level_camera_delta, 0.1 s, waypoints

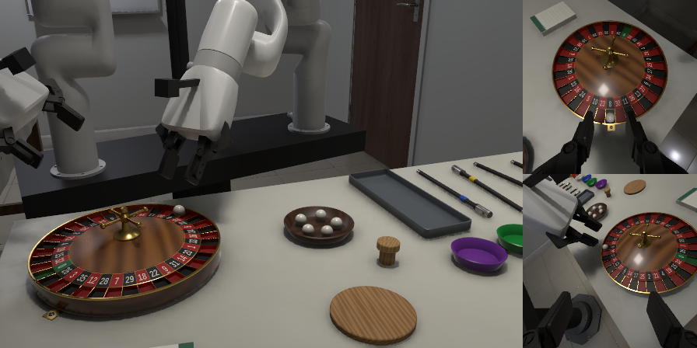R -308 211 682, 77 63 -8, -33 29 -90, 89. L -124 258 686, -30 78 -55, -87 0 49, 41. Camera 1155, -1 37 93, 100 2 0

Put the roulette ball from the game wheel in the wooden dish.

R500500500 L501502499500500500492
